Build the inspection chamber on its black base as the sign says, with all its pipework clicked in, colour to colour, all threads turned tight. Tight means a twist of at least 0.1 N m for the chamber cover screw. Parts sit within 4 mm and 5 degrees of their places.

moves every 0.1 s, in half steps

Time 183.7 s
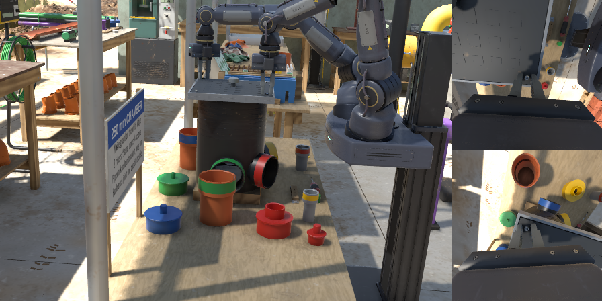C517 R484588757500600500594500534018e562526761 L539588694500600500600500494017e601494662

R504498503500384500500 L502498500500388500500
R502498500500388500500 L502498500500390500500
R502498500500388500500 L504500501498390500500e508496529
R502498500500384500500 L504500501500388500500
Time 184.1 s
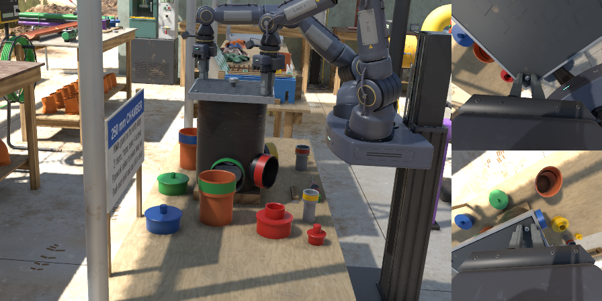C517 R484588757500600500531500595018e562526764 L539588694500600500568500574017e603493666

R504498501500384500500 L502498500500388502500
R504498499500384500500 L502498500500388500500
R502498498500386500500 L502498500500388500500e507500537
R502500500500386500500 L502498500500388500500
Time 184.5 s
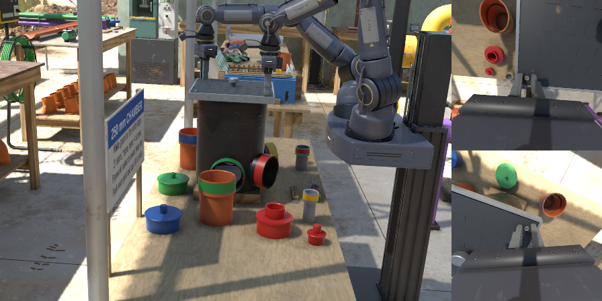C517 R484588757500600500453500588018e562526767 L539588694500600500496500600017e605493672

R502500500500384500500 L502500500500388500500
R504498501500386500500 L502500500500390500500
R502498500500386500500 L502498500498390500500
R502498500500386500500 L504498501498388500500e511506552
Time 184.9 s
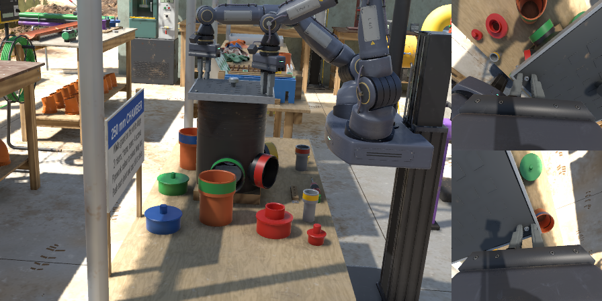C517 R484588757500600500404500526018e561527770 L539588694500600500426500567017e607493680

R502498500500386500500 L504500501500390502500
R504498501500388500500 L502500500500390502500
R502498498500386500500 L502498498500390500500
R502500498500388500500 L502498498500392500500
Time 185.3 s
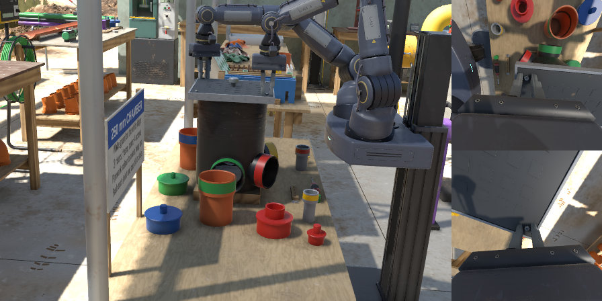C517 R484588757500600500414500450018e560528772 L539588694500600500400500496017e609495690

R502502498500384500500 L502500500500388500500e504522569
R504502501500386500500 L502502500500390500500
R502500500500388500500 L502502500500390502500
R502500500500412500500 L502502500500414502500
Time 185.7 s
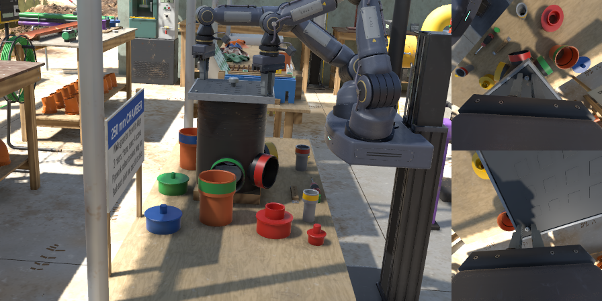C517 R484588757501600500477500403018e560529775 L539588694500600500433500426017e611500704

R502500498500452502500 L502500500500454500500
L502500498
hold
hold
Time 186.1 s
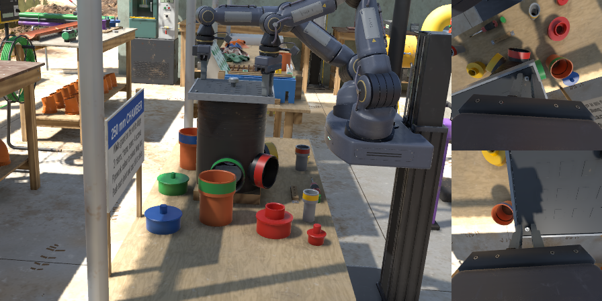C517 R483589757500600500498500400017e560529776 L539589694500600500449500414017e611501707

hold
L502496500
hold
hold
L502498498
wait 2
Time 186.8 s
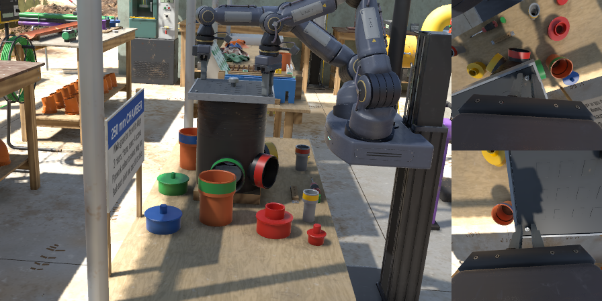C517 R484589757500600500498500400017e560529776 L539588694500600500449500414017e611501707

R504500499500500498483 L502500498500500500483
hold
R502500498500500500500
hold
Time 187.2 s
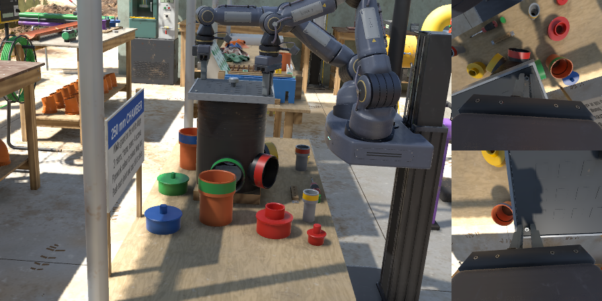C517 R484589757500600500498500400010e560529775 L539588694500600500449500414010e611501707

hold
hold
R502500500500524500500 L502498498500524500500
R502500500500566500500 L502498498500566500500
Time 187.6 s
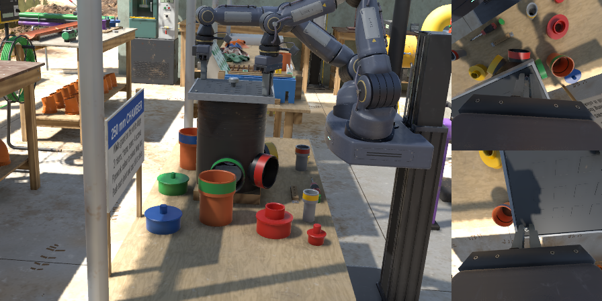C517 R484589757500600500487500401010e560529775 L539588694500600500439500421009e611501706

R502500500500602500500 L502498498500598500500
R502500500500612500500 L502498498500608500500
R502500500500612500500 L502498498500608500500
R502500500500614500500 L502498498500610500500
